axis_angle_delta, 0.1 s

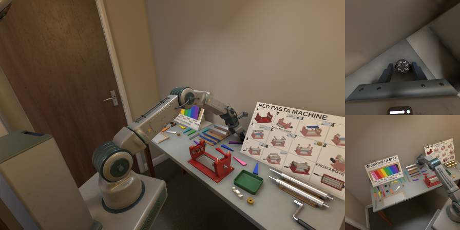R 702 -411 799, 24 -43 -87, -87 -50 1, 52. Base. Camera -248 -415 1371, 82 42 -38, 40 -91 -13

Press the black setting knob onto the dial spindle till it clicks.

position: 0.0 0.0 -0.1
base: 0.0 0.0 0.0
